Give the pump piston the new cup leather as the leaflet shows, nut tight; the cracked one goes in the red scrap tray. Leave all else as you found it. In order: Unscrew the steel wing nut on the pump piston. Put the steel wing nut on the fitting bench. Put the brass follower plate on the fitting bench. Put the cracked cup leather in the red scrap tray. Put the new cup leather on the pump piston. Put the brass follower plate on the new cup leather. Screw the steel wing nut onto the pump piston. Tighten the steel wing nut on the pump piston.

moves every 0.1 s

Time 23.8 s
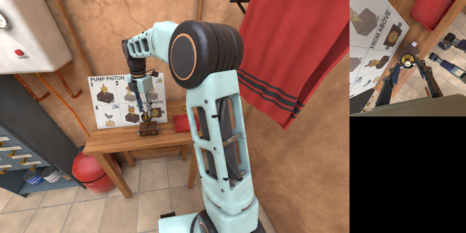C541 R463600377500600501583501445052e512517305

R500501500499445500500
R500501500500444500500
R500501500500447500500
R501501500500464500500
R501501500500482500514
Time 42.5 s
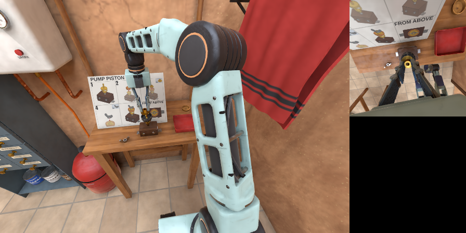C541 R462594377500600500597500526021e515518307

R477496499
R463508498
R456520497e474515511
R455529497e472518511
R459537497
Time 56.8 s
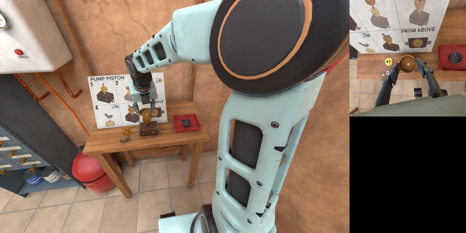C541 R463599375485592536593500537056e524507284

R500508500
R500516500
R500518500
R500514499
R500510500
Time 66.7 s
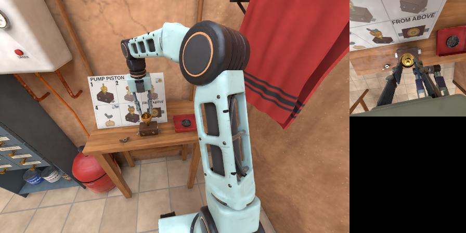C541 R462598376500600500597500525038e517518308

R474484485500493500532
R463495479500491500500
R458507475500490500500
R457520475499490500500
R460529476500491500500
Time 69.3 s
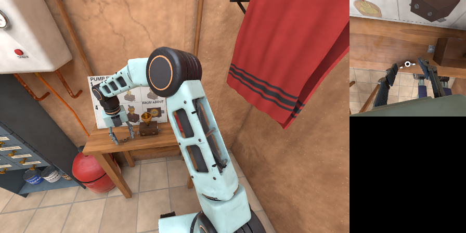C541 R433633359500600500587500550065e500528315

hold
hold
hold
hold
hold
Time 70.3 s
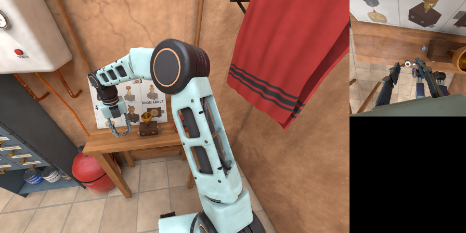C541 R435618360500600500586500551052e503525312

R519456511500497500500
R525460515499497500500
R529463517499496499500
R533467519500496499500
R535471520500496500500
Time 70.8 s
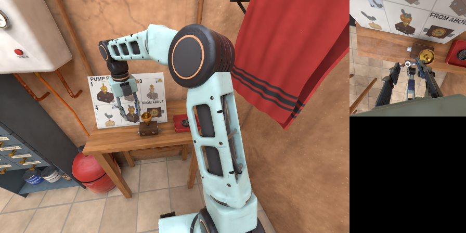C541 R448599368500600500583500556052e512519309

R535479520500496500500
R532487519500496499500e524503512
R523496514500496499500e525507516
R515504510e518506512
R506507504500499500500e509504507
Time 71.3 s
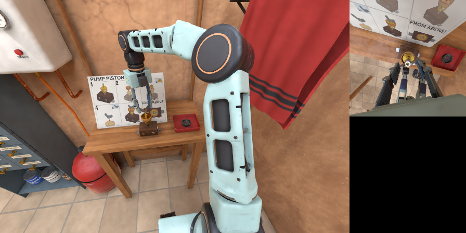C541 R463594377500600500579500562052e523520313

R502507500
R500504499
hold
hold
R499505500
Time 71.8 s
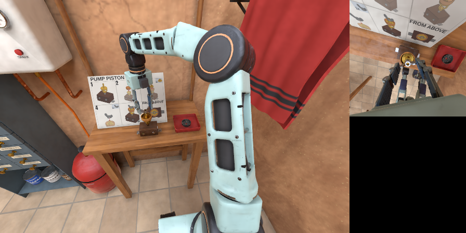C541 R463596377500600500578500562052e524521314

R499509500
R500509500
R500507500
R500504500
hold
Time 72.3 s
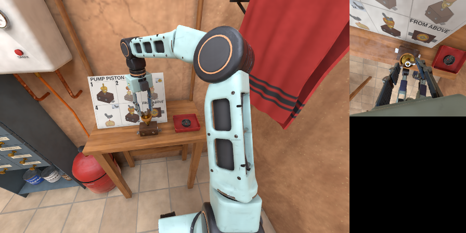C541 R463599377500600500578500562052e524521314

hold
R500502499500522500500
R500502500500544500500
R500502499499552499500
R500502500499553499500
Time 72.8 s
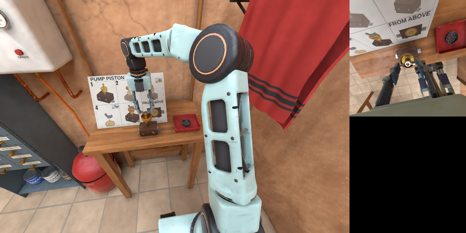C541 R463599377500600500600500506052e522520312

R500502499500553499500
R500502499500553499500
R499502500499553499500
R499502500499553499500
R499502500499553499500
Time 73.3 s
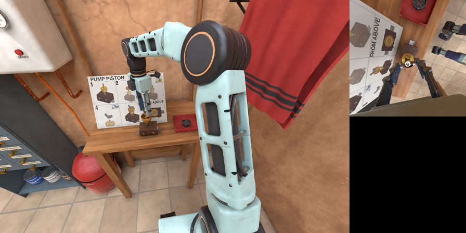C541 R463599377499600500560501420052e517518309

R499502500499553499500
R499502500499553499500
R499502500499553499500
R499502500498553499500
R499502500498554499500
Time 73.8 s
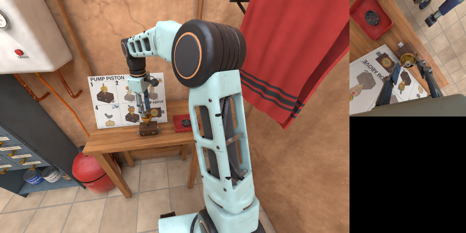C541 R463599377500600501476501403052e513517305

R499502500499554500500
R500502500499553500500
R500502500499553500500
R500502500499553500500
R500502500499553500500
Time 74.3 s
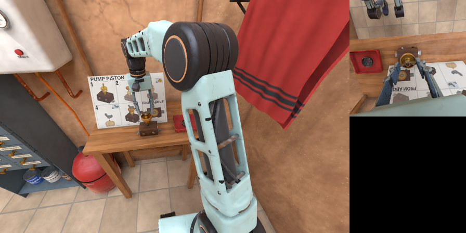C541 R463599377500600500406500467052e509517303

R500502500499554500500
R500502500500553500500
R500502500500552500500
R500502500500553500500
R500502500500554499500
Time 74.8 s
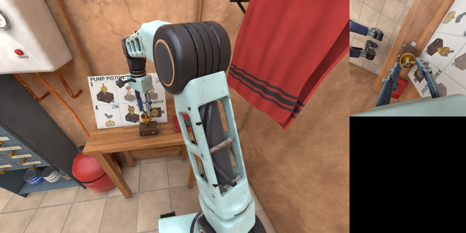C541 R463599377500600500421500561052e506517301

R500502500500554499500
R500502500500553499500
R500502500499553499500
R500502500499553499500
R500502500499553499500
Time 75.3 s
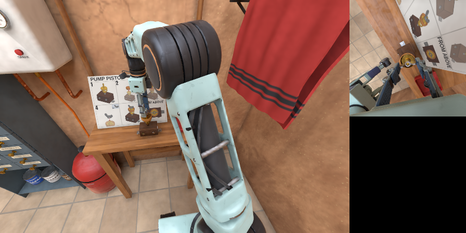C541 R463599377500600500517500599052e502517299

R500502500499553499500
R500502500499553499500
R500502500499551500500
R500501499499536500500
R500502499500518500514
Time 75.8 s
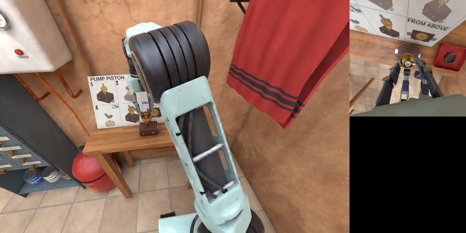C541 R463599377500600500582500558052e498518297

R500502499500507500500
R500501500
hold
hold
hold
R500500500500477500500
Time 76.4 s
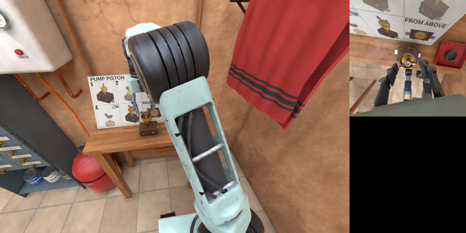C541 R463599377500600500585500553066e498518297

R500500500500454500500
R500499500500446500500
R500500500500445501500
R500500500500444501500
R500500500500445500500
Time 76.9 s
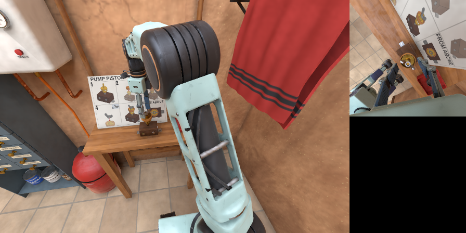C541 R463599377500600500506500600066e502517299

R500500500500446500500
R500500500500445500500
R501500501500444501500
R500500500499445501500
R500500500500445500500
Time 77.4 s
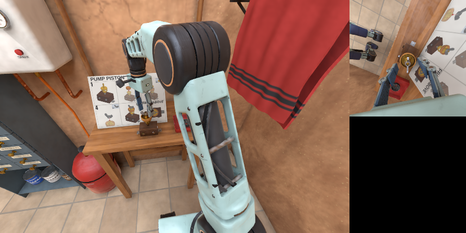C541 R463599377500600500417500556066e506517301

R500501500500445500500
R500500500500445500500
R500500500500445501500
R500500500500445501500
R500500500500445500500
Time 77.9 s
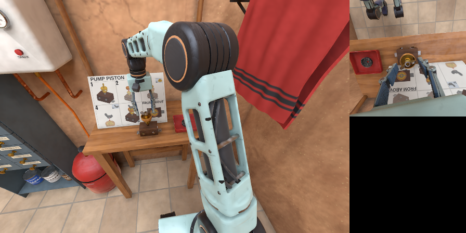C541 R463599377500600500409500458066e510517303

R500500500500445500500
R500500500500445500500
R500500500500444501500
R500500500500445501500
R500500500500445500500
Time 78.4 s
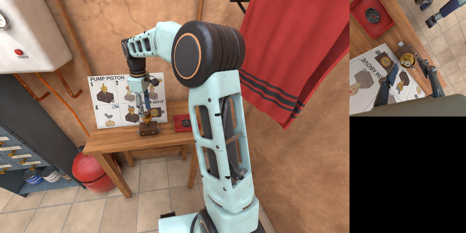C541 R463599377500600500491500400066e514517306

R500500500500445500500
R500500500500445500500
R500500500500446501500
R500501500500445501500
R500501500500445500500
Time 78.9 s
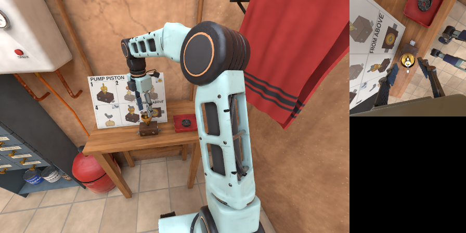C541 R463599377500600500581500441066e518519309

R500500500500445500500
R500499500500445500500
R500500500500445501500
R500500500500449501500
R501500500500464500500
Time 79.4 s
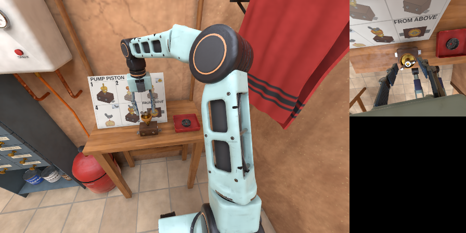C541 R463599377500600500593500538066e522520313

R500500500500482500478
R499500500500493500500
R500500500500497500500
hold
hold
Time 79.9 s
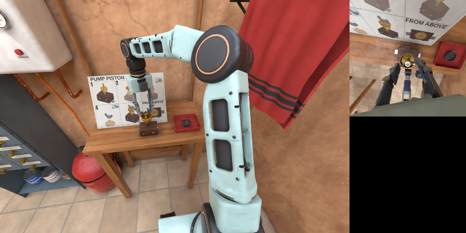C541 R463599377500600500584500554052e523521313

R500500500500523500500
R500501500500546500500
R500501500500554500490
R500501500500555500500
R500501500500556499500
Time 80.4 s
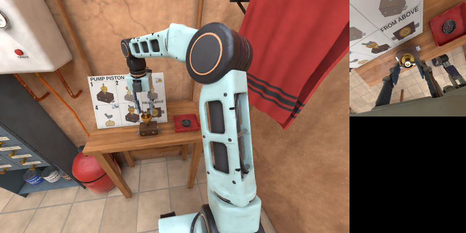C541 R463599377500600500600500493052e520519310

R500501500500556499500
R500501500500556499500
R500501500499555499500
R500501500499556499500
R500501500499555499500
